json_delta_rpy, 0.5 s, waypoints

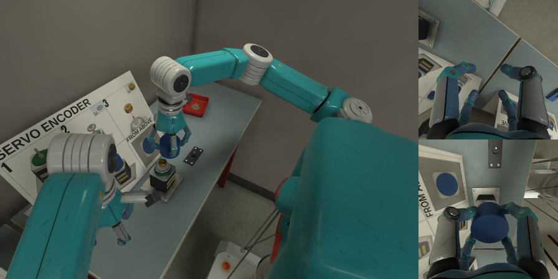R 485 -10 168, -1 0 -100, -70 72 1, 51, tips 0 -30 122, 33 0 123, 0 34 123, -31 0 122. L 459 255 173, 0 1 -100, -97 24 0, 60, tips 0 37 123, 37 0 123, 0 -36 123, -36 0 123. Base. Camera 250 383 644, 21 -69 -69, -90 -42 14

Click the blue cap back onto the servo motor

{"right": {"position": {"x": 8.6, "y": 24.5, "z": -17.2}, "rotation": {"roll": 0.3, "pitch": -0.4, "yaw": 0.0}, "grip": 0.28, "thumb": {"thumb_x": 0.0, "thumb_y": 32.1, "thumb_z": -18.0}, "index": {"index_x": -46.0, "index_y": 1.5, "index_z": -30.0}, "middle": {"middle_x": 1.0, "middle_y": -47.0, "middle_z": -31.0}, "ring": {"ring_x": 43.0, "ring_y": 2.0, "ring_z": -27.0}}, "left": {"position": {"x": 0.0, "y": -0.1, "z": 0.1}, "grip": 0.48, "thumb": {"thumb_x": 0.0, "thumb_y": 0.2, "thumb_z": -0.3}, "index": {"index_x": 0.6, "index_y": 0.0, "index_z": -0.8}, "middle": {"middle_x": 0.0, "middle_y": 0.3, "middle_z": 0.1}, "ring": {"ring_x": -0.3, "ring_y": 0.0, "ring_z": 0.1}}, "base": {"forward": 0.1, "left": 0.0, "turn_left": 0.0}}
